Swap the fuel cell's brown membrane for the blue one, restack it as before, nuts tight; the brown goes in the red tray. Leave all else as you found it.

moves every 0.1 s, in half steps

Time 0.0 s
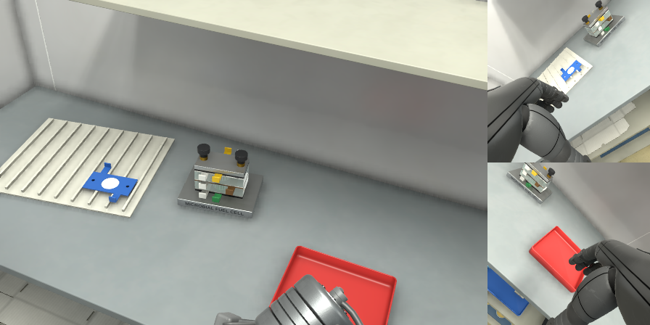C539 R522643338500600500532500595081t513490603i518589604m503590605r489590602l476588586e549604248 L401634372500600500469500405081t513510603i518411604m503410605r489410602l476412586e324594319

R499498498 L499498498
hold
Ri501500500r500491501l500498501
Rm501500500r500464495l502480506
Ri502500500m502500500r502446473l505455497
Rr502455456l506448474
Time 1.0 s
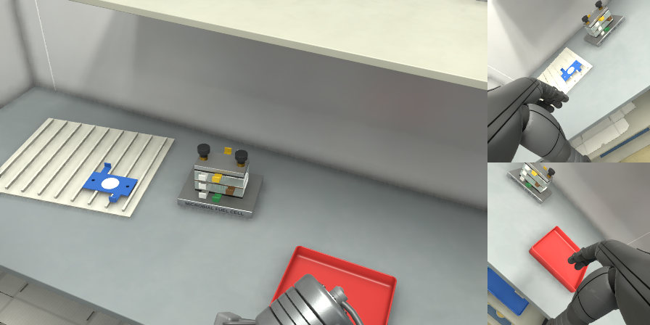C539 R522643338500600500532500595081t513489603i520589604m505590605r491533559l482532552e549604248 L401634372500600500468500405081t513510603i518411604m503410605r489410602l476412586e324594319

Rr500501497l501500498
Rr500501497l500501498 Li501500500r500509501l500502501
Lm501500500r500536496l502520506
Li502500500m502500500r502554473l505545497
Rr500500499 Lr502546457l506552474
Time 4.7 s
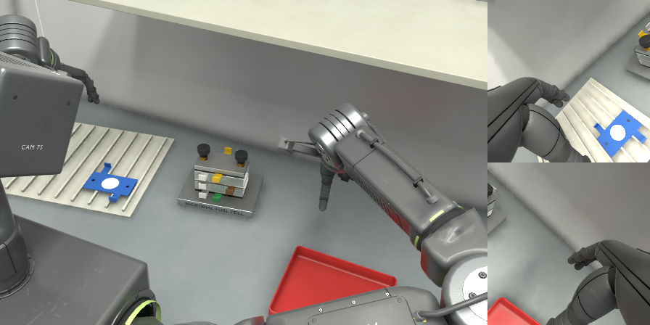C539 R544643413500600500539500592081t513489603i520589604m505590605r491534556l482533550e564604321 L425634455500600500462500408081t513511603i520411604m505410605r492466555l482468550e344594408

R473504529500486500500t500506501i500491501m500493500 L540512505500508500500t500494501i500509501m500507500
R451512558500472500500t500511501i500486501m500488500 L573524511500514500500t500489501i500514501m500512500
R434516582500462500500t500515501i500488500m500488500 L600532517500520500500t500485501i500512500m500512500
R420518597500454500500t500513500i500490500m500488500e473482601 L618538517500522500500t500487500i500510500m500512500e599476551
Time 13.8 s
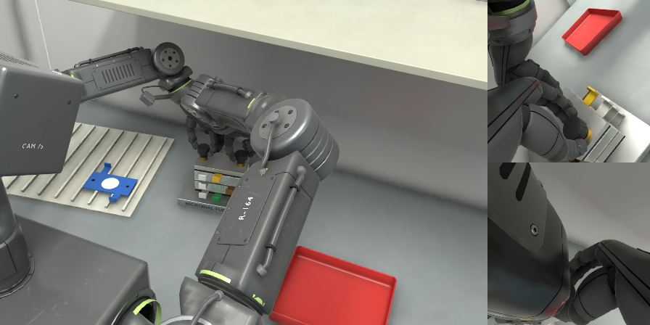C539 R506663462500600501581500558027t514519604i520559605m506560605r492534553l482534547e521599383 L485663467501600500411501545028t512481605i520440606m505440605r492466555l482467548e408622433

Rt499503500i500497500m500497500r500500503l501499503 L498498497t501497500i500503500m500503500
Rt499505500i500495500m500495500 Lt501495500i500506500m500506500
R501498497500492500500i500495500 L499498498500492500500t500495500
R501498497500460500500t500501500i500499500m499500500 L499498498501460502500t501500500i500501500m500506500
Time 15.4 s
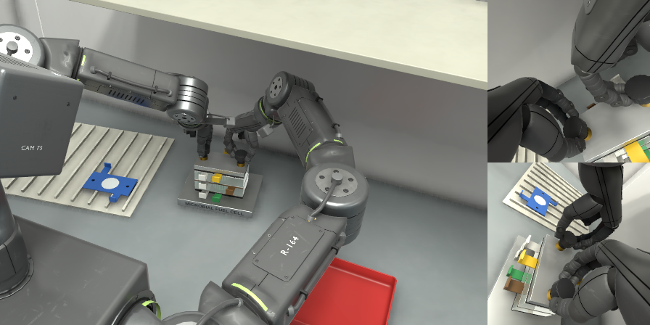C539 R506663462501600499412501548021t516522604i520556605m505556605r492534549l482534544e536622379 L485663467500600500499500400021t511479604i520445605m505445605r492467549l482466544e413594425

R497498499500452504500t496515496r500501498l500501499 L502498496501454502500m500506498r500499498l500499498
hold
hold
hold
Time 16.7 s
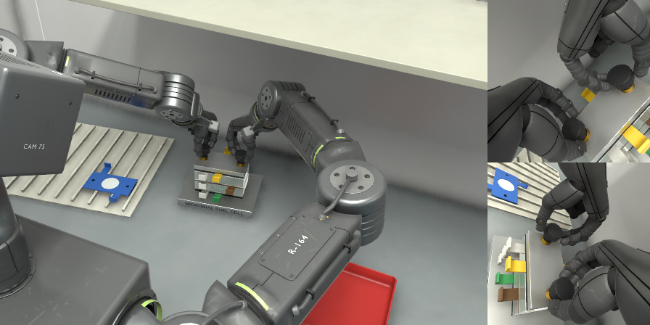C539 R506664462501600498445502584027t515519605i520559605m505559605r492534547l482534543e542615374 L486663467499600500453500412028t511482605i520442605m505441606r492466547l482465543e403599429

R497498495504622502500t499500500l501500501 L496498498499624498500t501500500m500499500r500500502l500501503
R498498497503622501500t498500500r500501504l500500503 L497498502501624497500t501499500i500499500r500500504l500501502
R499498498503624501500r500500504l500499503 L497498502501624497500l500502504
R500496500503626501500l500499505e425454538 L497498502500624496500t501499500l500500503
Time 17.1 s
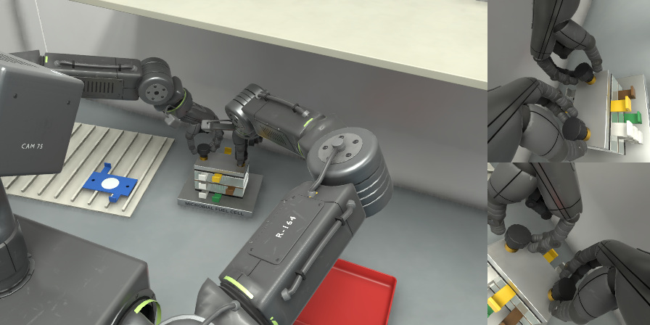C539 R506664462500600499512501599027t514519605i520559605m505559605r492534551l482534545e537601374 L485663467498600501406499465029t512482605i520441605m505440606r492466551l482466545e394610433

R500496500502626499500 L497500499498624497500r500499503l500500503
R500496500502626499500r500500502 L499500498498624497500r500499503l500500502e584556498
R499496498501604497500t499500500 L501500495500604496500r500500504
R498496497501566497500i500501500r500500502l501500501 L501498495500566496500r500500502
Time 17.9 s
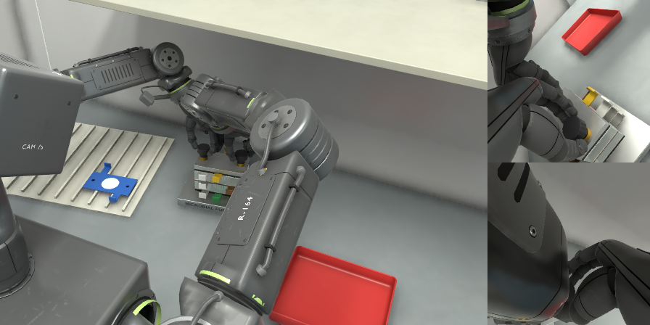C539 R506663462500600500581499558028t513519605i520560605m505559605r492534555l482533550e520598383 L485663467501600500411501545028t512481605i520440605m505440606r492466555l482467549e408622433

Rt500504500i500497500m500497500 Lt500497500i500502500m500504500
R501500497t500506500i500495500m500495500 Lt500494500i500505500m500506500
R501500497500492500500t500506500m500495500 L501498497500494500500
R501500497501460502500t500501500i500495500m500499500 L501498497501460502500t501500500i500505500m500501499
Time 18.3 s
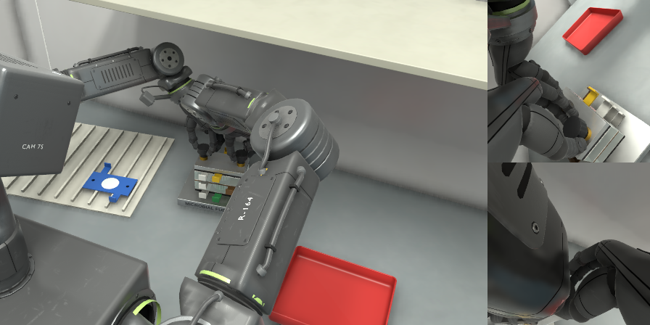C539 R506663462500600500580500560023t513521605i521557605m505557606r492534555l482533550e521598383 L485663467501600500410501543023t512479605i520443605m505444606r492466555l482467549e408621433

R499500498499422503500t500506498i499498499m500498499 L499498498501422502500t501495499i499501500m500503499e430472506
R499500498499394503500t501512497i499496499m500496498r500500498l500500499 L499498498500394500500t502489497i499503499m500506498r500500498l500500499
R500498496500382500500t501517495i499495498m500493497l500500498 L500498496501382497500t502483495i498506498m500508497l500500498
R501498497503378501500i499494498r500500497 L500498496501378497500r500500497e469410486
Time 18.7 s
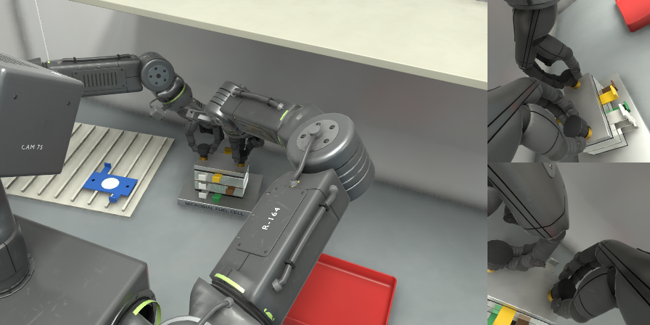C539 R505664462500600499533501594021t513523605i520556605m505557605r492534554l482533548e532600376 L485663467499600501401499485021t512478604i520444605m505445605r492466554l482467548e396615434

R501498497503376501500i499493498m500492497l501500498 L501498495501378497500t502484496i499508498l500500498
R500496500501376502500r500500498l501500498 L501498495498376497500m500507498r500500498l501500498
R500496500503376501500t500515496r500500498 L502498496501376497500r500500498e562416467
R500496500503376501500 L501498497501376497500r500500498l500500498
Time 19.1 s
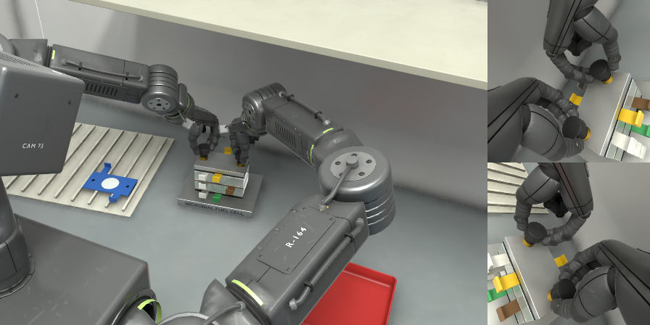C539 R506664462500600498463502593021t513522605i520555605m505556605r492534551l483533546e542609372 L485663467499600499435499424020t510478604i520445605m505445605r492466551l483467546e399599429

R500496500504376502500t500516495r500500498l500500498 L502498499502376499500
R500498500502374503500 L502498499503374501500t506484495m500508497r500500498l500500498e589506483
R500498500502380503500 L502498499503380501500
R497498499502414503500t498516495m499494498r500501498l500501499 L502498499501414502500
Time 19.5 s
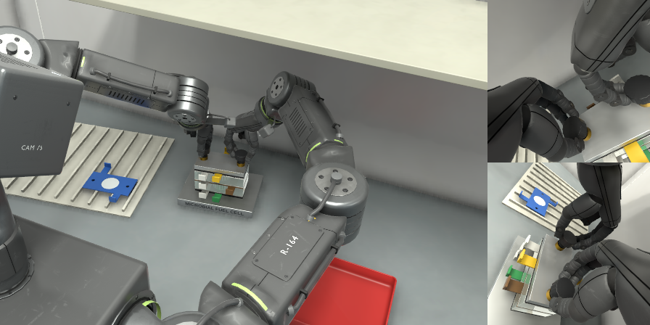C539 R506663462500600499412500548021t516522605i520556605m506555605r492533550l482533545e536622379 L485663467500600500499500400020t510478604i520445605m505445605r492466549l482467544e412596426

R496498498501452502500 L501498497501454502500r500499498l500499499
R496498498500482500500
Rt495516495m500494498r499501499l500501499
L503498498500498500500t507483495r499499499l500499499
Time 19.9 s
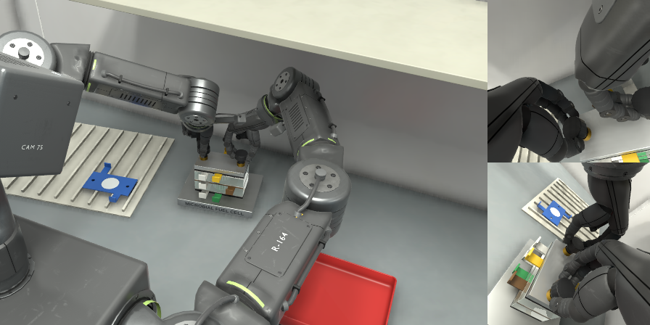C539 R506663462499600500407499536020t515523605i520556605m505555605r492535548l482534544e530623383 L485663467500600501512501401020t510478604i520445605m505445605r492465548l482466543e417597425

hold
hold
Rt498508498i500497499m500497499 Lt504492498i499503499m500504499
R497498499499508498500t501500500i500501500m499500500 L502498499498508501500t499500500i501500500m500501500r501500500l500501501
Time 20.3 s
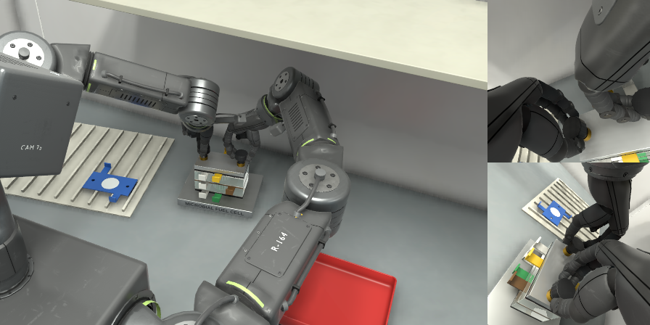C539 R506663462499600500407499536021t514522605i520556605m505556605r491535548l482535543e530623383 L485663467500600501512501401021t510479604i520445605m505445606r491464547l482465543e417597425

R499498498499540498500t500499500m500501500e538484474 L502498499498540501500t500501500i500499500m500499500
R499498498499578498500t500499500i500502500m500502500 L501498497498578501500t500501500i500498500m500498500
R500498496499606498500t499499500i500502500m500503500 L500498496500606500500t501501500i500497500m500497500e417508525
R496498493500618500500i500502500 L498498497500618500500t500501500i500497500m500497500
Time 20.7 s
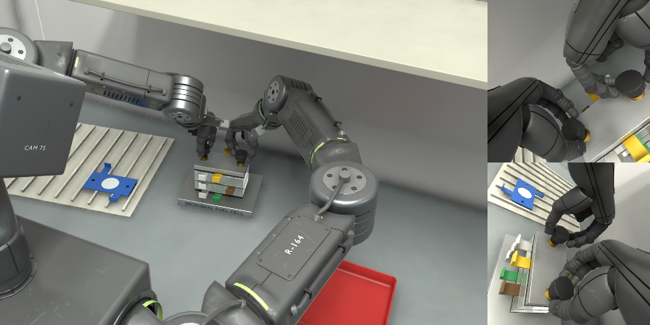C539 R506663463501600499431502573026t514520605i521559605m505558605r491535548l482535543e539619377 L486663467499600500469500405026t510481604i520442605m505443606r492464547l482466543e409597427

R494496494503622501500m500502500 L496498498499622498500t500501500
R495498496504622502500 L495498499499624498500
R496498498504622502500r500499502l500499502 L496498500501624497500t501500500i500499500r499501501l501501502
R496498498501622502500t499500500r501498503l501498503 L497498502501624497500r500502505l501501504
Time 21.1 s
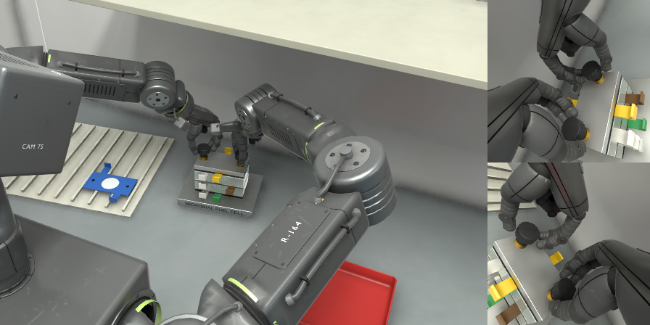C539 R506664462500600499495501600027t514519605i521559605m505559605r491534549l482534544e540605372 L485663467498600500414499449028t511482604i520441605m505441606r492465548l482466544e396604431

R499496498503624501500r500499505l500499504e431444533 L498498501501624497500t502499500r499500504
R500496500502626499500 L498498501498624497500r500501503
R502496499502626499500t499500500i499500500r500500502l500500502 L499498498498624497500i499500500r500500502l500500501
R502496499501620497500r500500502 L498500497498620497500l500500501
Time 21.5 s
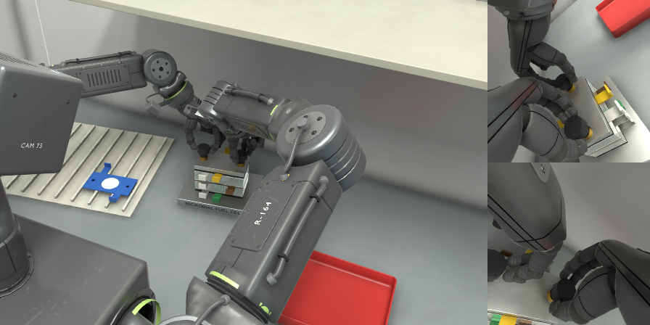C539 R506663462499600500561501579028t513519605i520560605m505559605r492534553l482533548e529598378 L485663467499600501401499517028t512481604i520440605m505441606r492466552l482467547e399618434

R499496498501586497500l500500501 L499500494500586496500r500500502l500500501
R498498497r500500502l500500501 L500500493500548496500l500500501e552508493
R497498495500518500500l500500501 Lr500500502l500500501
Ll500500501
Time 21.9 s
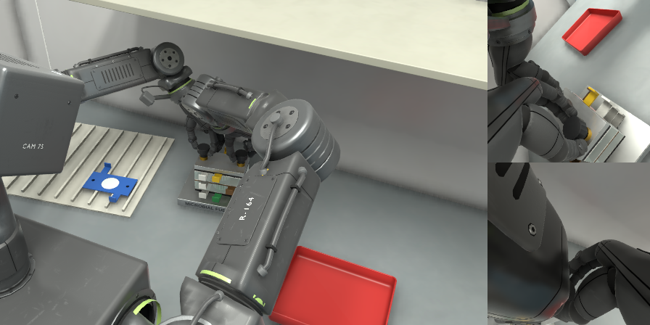C539 R506663462500600500581500558028t513519605i520560605m505559605r492534555l482533549e521599382 L485663467501600500411501545028t512481604i520440605m505441606r492466554l482467549e408622433

Rl501500501 Lr500500502l500500501
hold
Rt500506499i500496500m500495500 Lt500495500i500505500m501506499l500500501
L499498498
R499500498500478500500t500506500i500496500 L499498498501478502500t500495500m500506500
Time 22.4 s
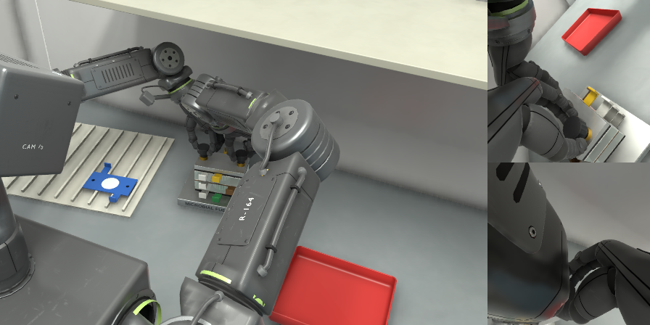C539 R506663462500600500582500558023t513521605i520557605m505557605r492534555l482533550e521599383 L485663467501600500411501545023t512479605i520443605m506444605r492466556l482467550e408621433

R499500498500440500500t500501500i501500500m500499500 L499498498501440502500t500497499i500501499m500501499
R499498498500406500500t500507498i500498499m500497498e569502463 L499498498501404502500t501491498i500503499m499503498r500500499l501500499
R501498497500386500500t501512497i499495499m500495498r500500498l500500498 L498498497500386500500t502486496i499506498m500506497r500500497l501500498
R501498497501378502500t501516495i499493498m500493497 L500498496501380497500t502485496i499508498m500507497
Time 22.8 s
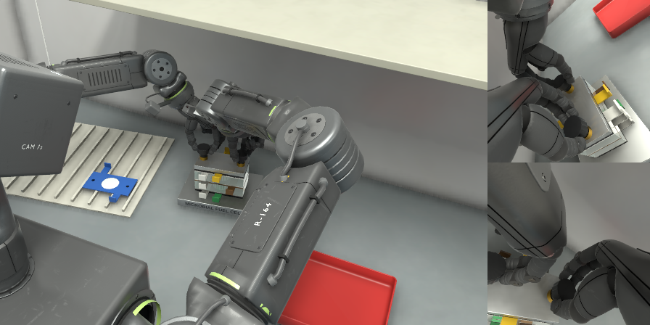C539 R506663462500600499549501587022t513522604i520556605m505556605r492534555l482533549e530599377 L485663467498600501400498502022t512478604i520443605m505444605r492466555l482467549e398617434

R501498497501376502500r500500497 L501498495500378496500t502485496m500507498l501500498e484410484
R501498497501376502500t500515496m500492498l500500498 L501498495500378496500r500500498l500500498
R500498500503378501500t500514496r500500498 L502498496500376496500r500500498
R500498500503378501500r500500498l501500498 L501498497501376497500r500500498l500500498e566432471
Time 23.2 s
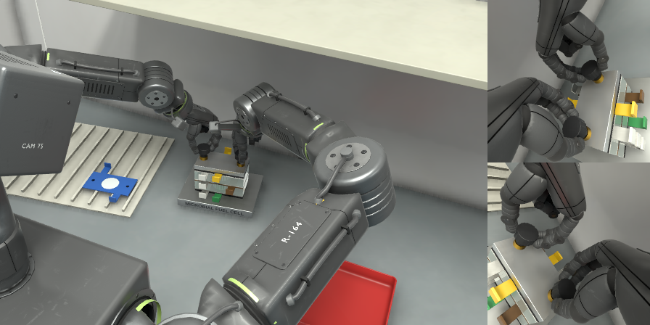C539 R505663462500600498480502598020t513523604i520556605m504556605r492533552l482533547e541608372 L485663467499600500423499437021t510478604i520444605m505445605r492466552l482467547e397602431

R500498500504376502500 L502498499502374499500
R500498500502374503500r500500498l500501498 L502498499502374499500t505485496r500500498l500500498e591484478
R500498500502374503500 L502498499503374501500
R497498499502396503500 L502498499501396502500e589506479
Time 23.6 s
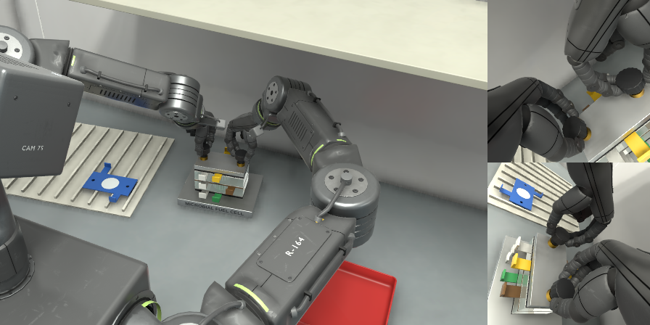C539 R506663462501600499421501561020t515522605i520556605m504555605r492533550l482534545e538621378 L485663467500600500484500401021t511478604i520445605m505445605r492466550l482467545e410596427

R496498498501434502500t497515496m501494498r500501498l500501498 L501498497501434502500t506485496r499499498l500499499
hold
hold
hold
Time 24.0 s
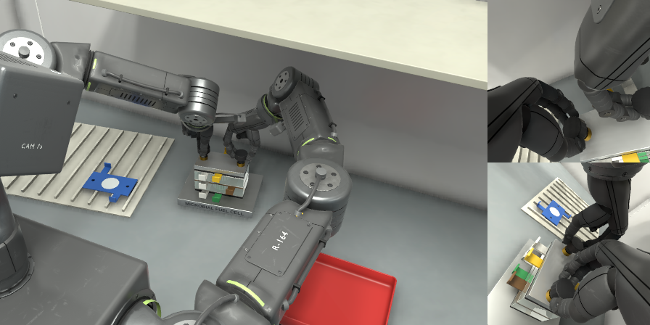C539 R506663462499600500407499536021t515522605i520556605m505555605r492534548l482535543e530623383 L485663467500600501512501401021t511478604i520445605m505445605r491465548l482466544e417596425

Rt496516495m500494497r499501499 Lt505484496r500499499l500499499
Rt497512497i499496499m500495498 Lt504488497i499505499m500505498
Rt499504499i500499499m500498499r500501500 Lt501496499i500502499m500502499l501500500
R496498498499506498500t501499500i500501500m500500501r501499501 L503498498500508500500t500501500i500499500m500499500r500501501l500501501
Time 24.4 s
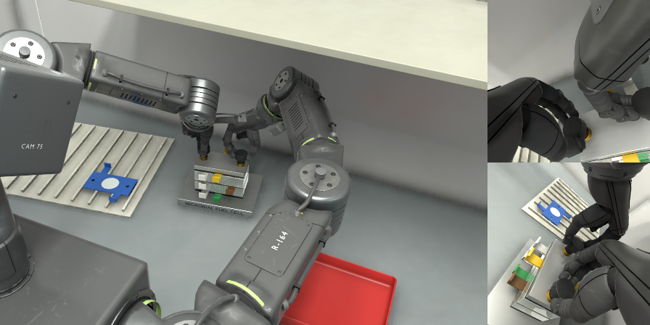C539 R506663462499600500407500536021t514522605i520556605m505556605r491535547l482535543e530623383 L485663467499600501512501401021t511479604i520444605m505445605r491465547l482465543e417596425

R497498499499540498500t501499500i500501500m500501500 L503498498498540501500t500501500i500499500m500499500
R498498497499578498500t500498500i500502500m500502500e565476453 L501498497497578499500t501502500i500498500m500498500e430518527
R500498496500606500500t500499500i500503500m500503500 L498500497497606499500i500497500m500498500
R496498493501618502500t500499500 L496498498499618498500t501501500i500498500m500498500
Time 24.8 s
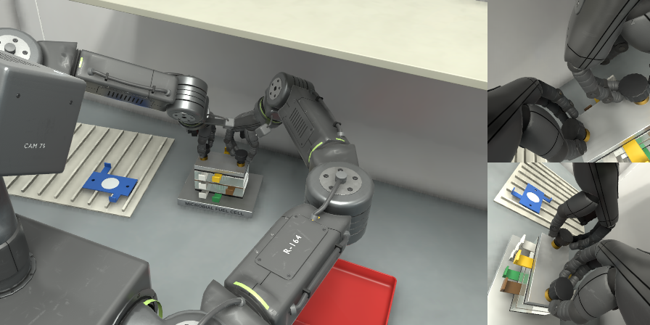C539 R506663463501600499425501566026t515519605i521558605m505557606r492534548l482535543e539619377 L486663467499600500477499403026t512481605i520443605m505443605r491466549l481466544e409598428

R494498494503622501500e523418464 L496498498501622497500
R495498496503622501500t499500500i500500501m500502500r500500502l500499503e491406484 L496498498501624497500
R498498497503622501500r499501504 L496498500501624497500m500499500r500500502l501501503
R499498498501624502500t498500500r499500504l500498505 L497498502501624497500i500499500r500500505
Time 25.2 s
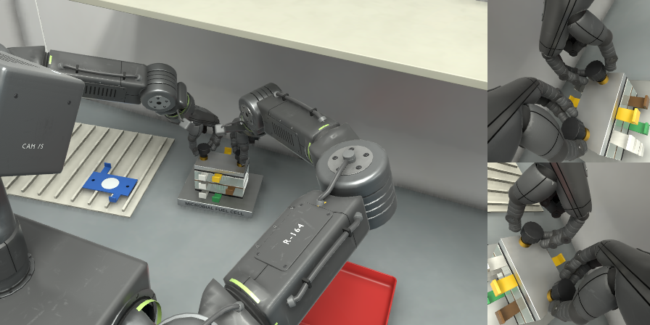C539 R505663462501600499486501599028t514519605i520560606m505560606r492534550l482534545e540605372 L485663466499600500419499442028t512482605i520442605m505441605r491466549l482466545e396605432

R500498500503624501500l500499503e430444531 L498498504501624497500t501499500
R500496500503626501500r500500502l500500502 L498498501501624497500
R502496499503626498500m500499500r500500502l500500501 L499498498498624497500r500500502l500500501e568564502
R501496497501620497500l500500501 L498498497498618497500r500500502l500500501
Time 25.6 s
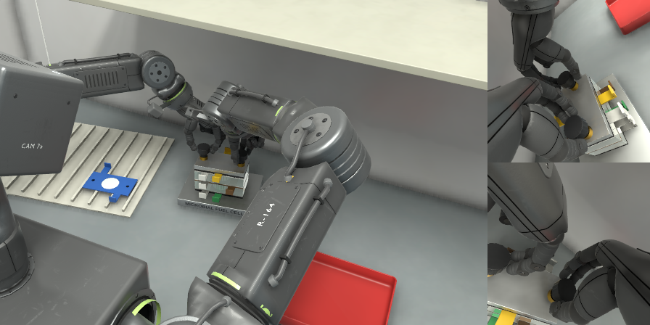C539 R506663462499600500554501584028t513519605i520559606m505560606r492534553l482533548e528597378 L485663467499600501400499509028t512481605i520441605m505440605r492466553l482467547e399619434

R499496498501586497500r500500502l500500501 L501498495500586496500l500500501
R498498497l500500501 Ll500500501
Ll500500501
Rl501500501 L498498497500504500500l500500501
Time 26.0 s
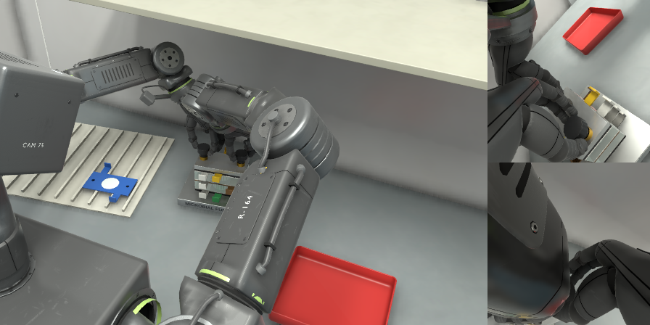C539 R506663462500600500581500559028t513519605i520559606m505559606r492534555l481533549e520598382 L485663467501600500411501545028t513481605i520441605m505440605r492466555l482467549e408622433

R498498497500502500500 L498498497l501500501
hold
hold
Rt500506500i499493500m500494500 Lt500495500i500504500m500505500l500500501
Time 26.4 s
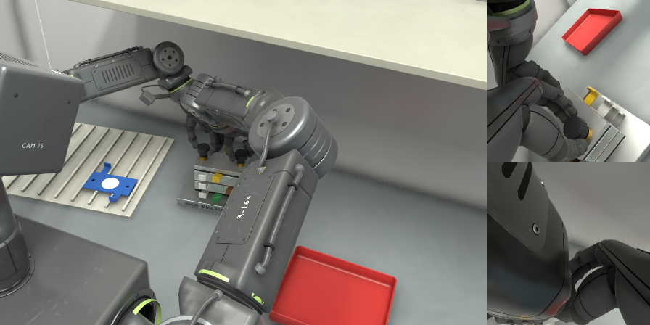C539 R505663462500600500582500558028t513519605i520559606m505559606r492534555l482533550e520598383 L485663467501600500411501545028t513481605i520441605m505440605r492466555l482467549e408622433

R501500497500492500500 L499500498501492502500
R501500497500460500500t500506500i500493500m500494500 L499498498501460502500t500495500m500505500
R501500497500422500500t500504499i500497499m500497499 L501498497501422502500t500499499i499500500m500501499e430474506
R498500497498394501500t500511497i499495498m500496497r500500499l500500499 L500498496502394499500t501493498i499502499m500503498l500500499
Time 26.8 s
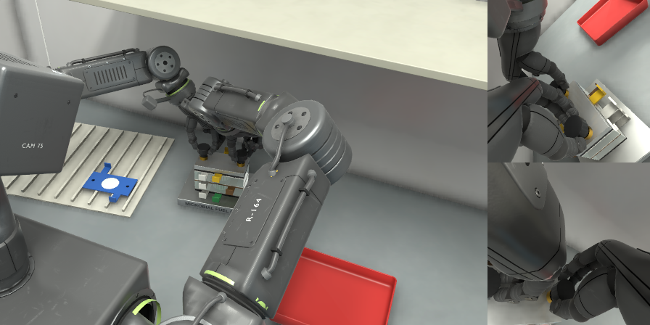C539 R506663462500600500563500577022t513521605i520555606m505556606r492534555l482533550e524598380 L485663467499600501402499519023t512479605i520442605m505444605r492466555l482467550e403620434

R498500497501380502500t500516495i499493497m500493496r500500497l500500498 L500498496501382497500t502487497i499506499m500505498r500500497l500500498e435430496
R498498497501376502500t500517495 L501498495501378497500t503484496i499507499m500507498l501500498
R500498496501376502500t501516495l501500498 L501498495501378497500i499507499l501500498
R501498497501376502500i499492498m499491498r500500498l501500498 L501498495501378497500t504484496r500500498l501499498e534402471
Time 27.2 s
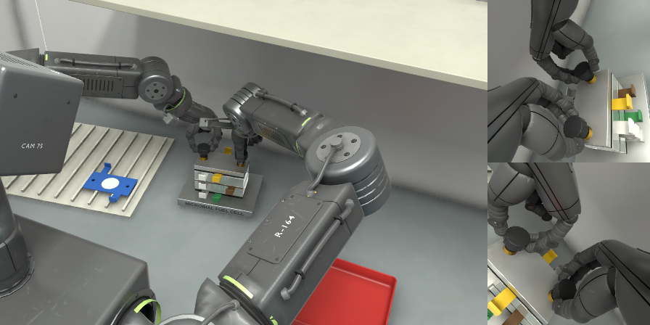C539 R505663462500600498498502600020t512523604i521555605m506557605r492534552l482533547e538603373 L485663467499600500413499451020t510478604i520444605m505445605r492466552l482467548e395607432

R502496499503376501500m499491497r500500498 L501498495501378497500t505484496i499506498r500500498
R502496499504376502500 L502498496501376497500t506484496r500500498l500500498
R502498499504376502500m500493497r500500498l500500498 L503498498502376499500t507485496m500507498r500500498l500500498
R499498498502376503500 L503498498503374501500e595498480
